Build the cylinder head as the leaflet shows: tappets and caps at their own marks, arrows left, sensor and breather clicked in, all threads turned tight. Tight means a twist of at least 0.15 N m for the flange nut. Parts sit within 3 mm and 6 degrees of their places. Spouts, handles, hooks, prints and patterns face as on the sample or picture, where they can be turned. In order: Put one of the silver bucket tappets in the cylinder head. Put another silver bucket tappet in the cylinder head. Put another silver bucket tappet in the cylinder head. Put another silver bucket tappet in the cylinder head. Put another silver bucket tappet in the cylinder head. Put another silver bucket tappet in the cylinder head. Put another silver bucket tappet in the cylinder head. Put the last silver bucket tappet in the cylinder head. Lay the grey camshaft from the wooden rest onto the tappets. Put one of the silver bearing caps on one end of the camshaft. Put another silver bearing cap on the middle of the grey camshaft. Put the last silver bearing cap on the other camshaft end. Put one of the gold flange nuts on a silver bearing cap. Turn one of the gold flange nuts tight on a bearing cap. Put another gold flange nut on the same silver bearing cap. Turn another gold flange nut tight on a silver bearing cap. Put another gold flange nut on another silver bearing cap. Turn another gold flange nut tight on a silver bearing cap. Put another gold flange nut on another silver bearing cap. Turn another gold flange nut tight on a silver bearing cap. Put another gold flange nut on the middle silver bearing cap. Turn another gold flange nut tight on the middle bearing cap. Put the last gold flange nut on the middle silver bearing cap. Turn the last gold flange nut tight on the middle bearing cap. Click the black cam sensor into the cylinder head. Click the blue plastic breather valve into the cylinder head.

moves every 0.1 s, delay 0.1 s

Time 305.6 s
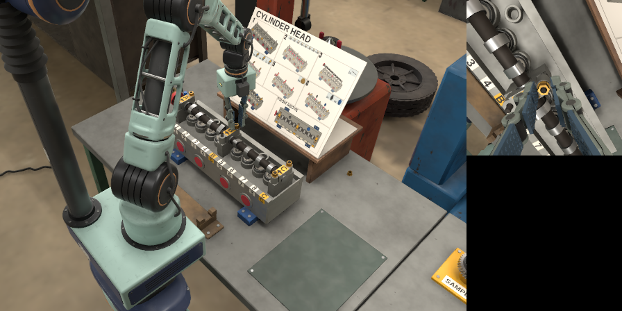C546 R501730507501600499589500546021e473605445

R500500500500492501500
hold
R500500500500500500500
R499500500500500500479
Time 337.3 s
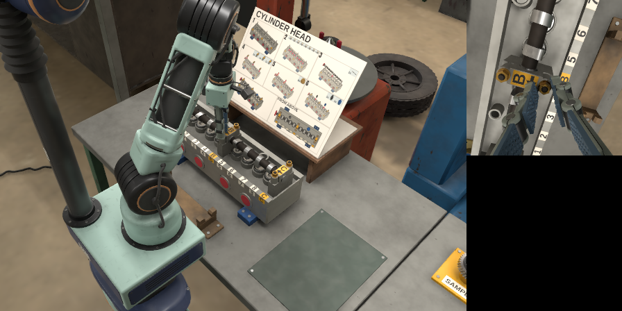C546 R491730497501600499486500401021e490604430

R500500500500445500500
R500500500500445500500
R500500500500444500500
R500500500500447500500
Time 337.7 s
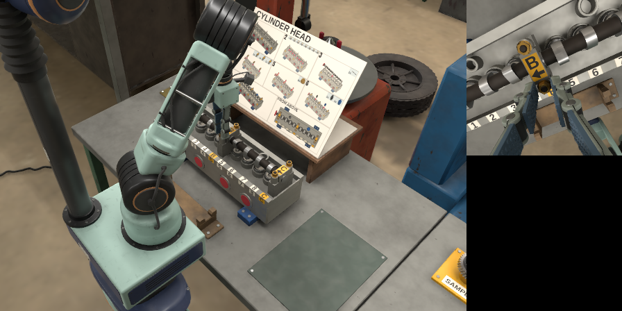C546 R491730497501600499555499417021e498607428

R500500500500461500500
R500500500500477500500
R500500500500489500500
hold
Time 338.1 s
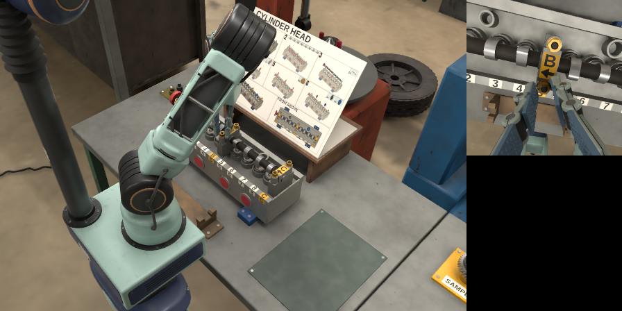C546 R491730497501600500596499472021e505611426

hold
R500501500500501500479
hold
R499500500
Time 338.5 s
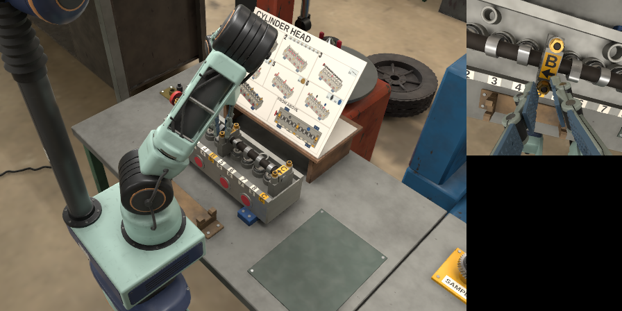C546 R491730497501600500597499474018e505611426

hold
hold
hold
hold
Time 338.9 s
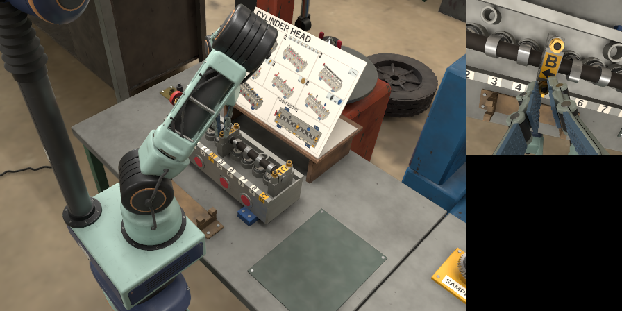C546 R491730497501600500596499474013e505611426

hold
R500499500500519500500
R500500500500539501500
R500500500500550500500
R500500500500554500500
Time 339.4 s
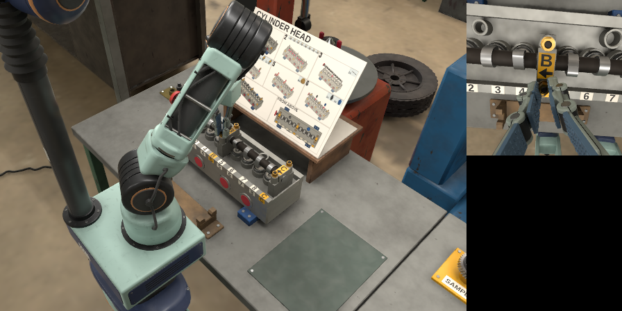C546 R491730497501600500585499448013e502609427

R500500500500555500500
R500500500500555500500
R500500500500556500500
R499500500500555500500
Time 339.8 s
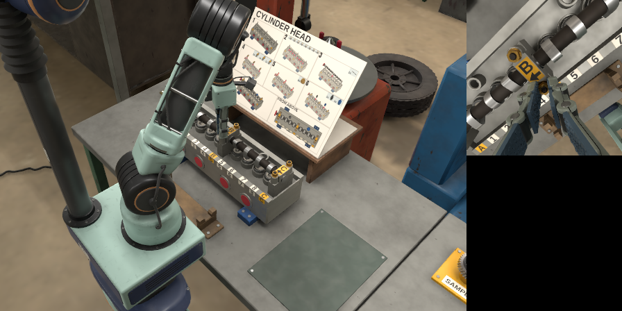C546 R491730497500600500521500402013e492605429

R500500500500555500500
R500500500500556500500
R500500500500556500500
R500500500500555500500
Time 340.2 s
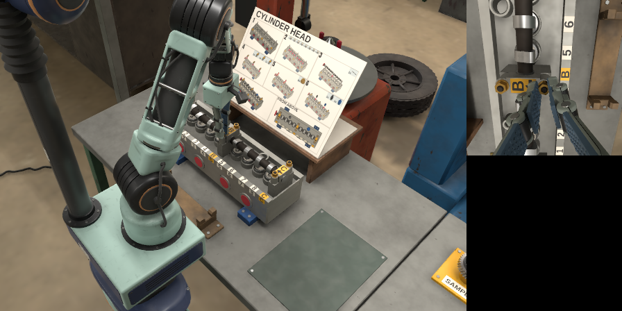C546 R491730497500600500442500419013e485602432

R500500500500555500500e491498504
R500500500500556500500
R500500500500555500500
R500500500500555500500
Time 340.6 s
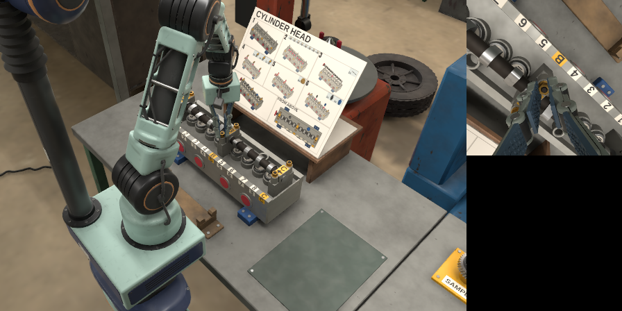C546 R490730497500600500403500478013e480601433

R500500500500556500500
R500500500500556500500
R500500500500556500500
R500500500500556500500
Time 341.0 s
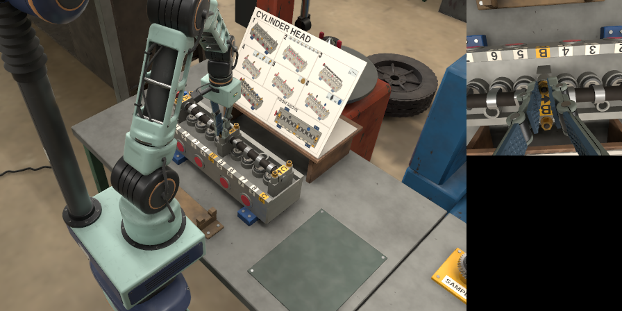C546 R490730497500600499418500557013e475600435

R500500500500556500500
R500500500500555499500
R500500500500555499500
R500500500501555499500
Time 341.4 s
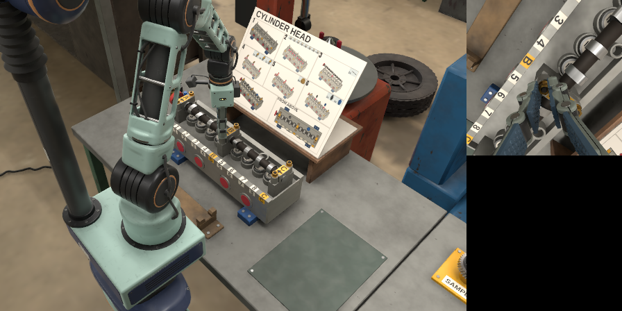C546 R490730497500600499497501600013e471600437

R500500500501555499500
R500500500500556500500e495500501
R500500500500555500500
R500500500501556499500
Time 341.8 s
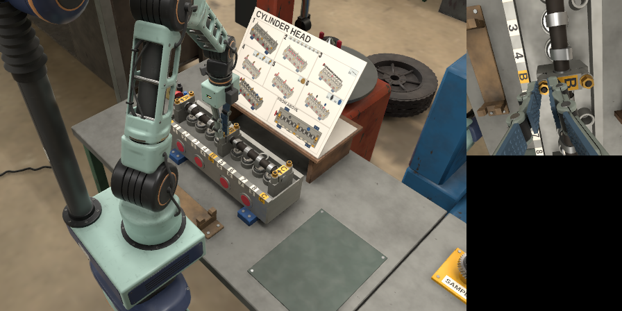C546 R490730497500600499571500570013e468600438

R500500500501556499500
R500500500501553500500
R500500500500539500500
R500500500500524499510
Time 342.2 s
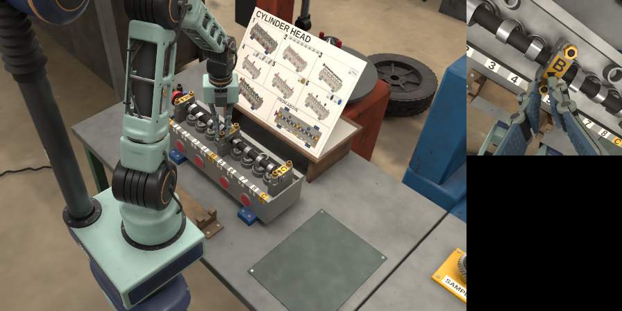C546 R490730497500600500600500496013e465600439

R500500500500512500508
R500500500500504500500
hold
R500500500500497500500
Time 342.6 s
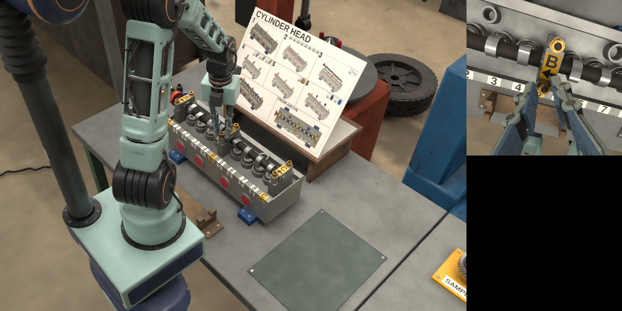C546 R490730497500600499597500474021e464600439

R500500500500484500500
R500500500500470500500
R500500500500461500500
R500500500500457500500
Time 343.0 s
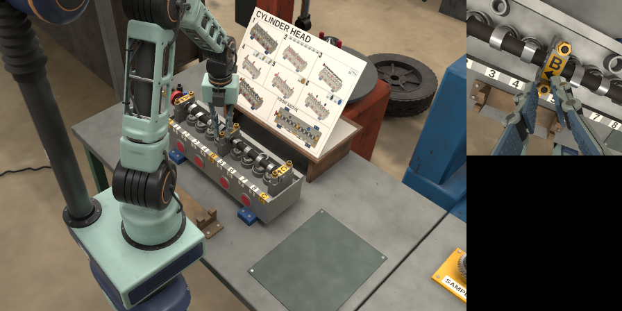C546 R490730497500600500600500497021e465600439

R500500500499456500500
R500500500499458500500
R500500500500468500500
R500500499500481500500
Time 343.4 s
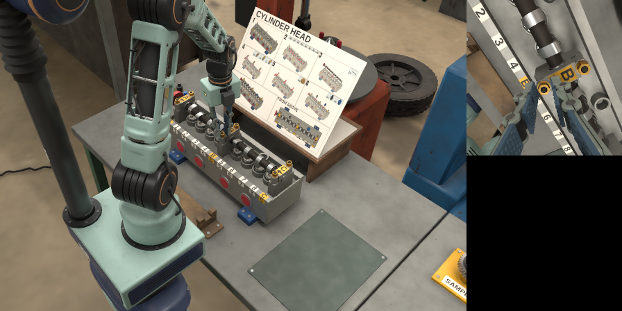C546 R490730497501600499586500551021e467600438

R500499500500491501500
R500500500
R500500500500500500500
R499500500500501500479
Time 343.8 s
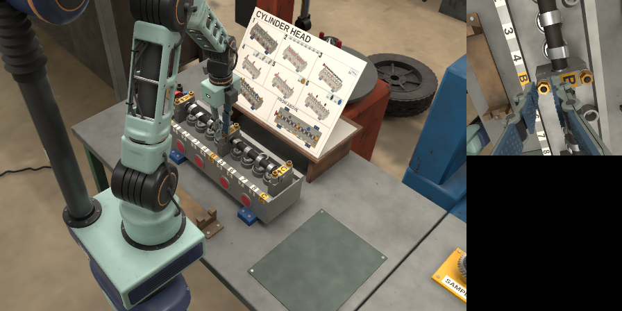C546 R490730497500600500570500571021e468600438

hold
R500500500500500500500
hold
hold
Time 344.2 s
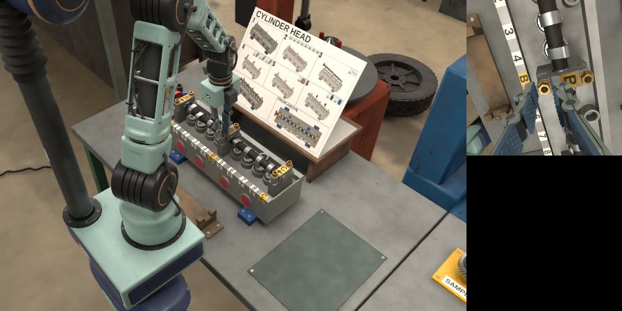C546 R490730497500600500571500570021e468600438

hold
hold
hold
hold
